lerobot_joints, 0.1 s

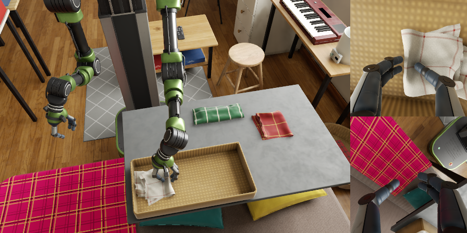R joints 12 -5 129 -17 -86 -157, 462 -331 122, 0 0 -100, -77 64 0, 38, tips 0 -28 145, 12 27 147, -12 27 147. L joints -7 35 59 35 -78 90, 735 92 31, 21 7 -98, 1 -100 -6, 24, tips 0 21 145, 12 -20 146, -12 -20 146. Torso joints 606. Base. Camera 1279 95 1115, -63 6 -78, 16 99 -5
{"right_j1.pos": 12.2, "right_j2.pos": -5.1, "right_j3.pos": 129.2, "right_j4.pos": -17.0, "right_j5.pos": -86.5, "right_j6.pos": -156.9, "right_grip.pos": 30, "right_thumb_x.pos": 0.0, "right_thumb_y.pos": -28.2, "right_thumb_z.pos": 145.3, "right_index_x.pos": 11.5, "right_index_y.pos": 26.8, "right_index_z.pos": 146.6, "right_middle_x.pos": -11.5, "right_middle_y.pos": 27.2, "right_middle_z.pos": 146.9, "left_j1.pos": -7.0, "left_j2.pos": 34.8, "left_j3.pos": 58.8, "left_j4.pos": 35.2, "left_j5.pos": -78.3, "left_j6.pos": 89.9, "left_grip.pos": 19, "left_thumb_x.pos": 0.0, "left_thumb_y.pos": 21.3, "left_thumb_z.pos": 145.1, "left_index_x.pos": 11.5, "left_index_y.pos": -19.7, "left_index_z.pos": 146.5, "left_middle_x.pos": -11.5, "left_middle_y.pos": -20.1, "left_middle_z.pos": 146.4, "t1.pos": 605.9, "forward.pos": 0.0, "left.pos": 0.0, "turn_left.pos": 0.0}

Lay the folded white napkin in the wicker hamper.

{"right_j1.pos": 12.2, "right_j2.pos": -5.1, "right_j3.pos": 129.2, "right_j4.pos": -17.0, "right_j5.pos": -86.5, "right_j6.pos": -156.9, "right_grip.pos": 30, "right_thumb_x.pos": 0.0, "right_thumb_y.pos": -28.3, "right_thumb_z.pos": 145.2, "right_index_x.pos": 11.5, "right_index_y.pos": 27.0, "right_index_z.pos": 146.5, "right_middle_x.pos": -11.5, "right_middle_y.pos": 27.3, "right_middle_z.pos": 146.9, "left_j1.pos": -7.1, "left_j2.pos": 35.1, "left_j3.pos": 58.7, "left_j4.pos": 35.2, "left_j5.pos": -78.4, "left_j6.pos": 89.9, "left_grip.pos": 20, "left_thumb_x.pos": 0.0, "left_thumb_y.pos": 21.4, "left_thumb_z.pos": 145.1, "left_index_x.pos": 11.5, "left_index_y.pos": -20.6, "left_index_z.pos": 145.8, "left_middle_x.pos": -11.5, "left_middle_y.pos": -20.8, "left_middle_z.pos": 146.3, "t1.pos": 605.9, "forward.pos": 0.1, "left.pos": 0.2, "turn_left.pos": 0.0}
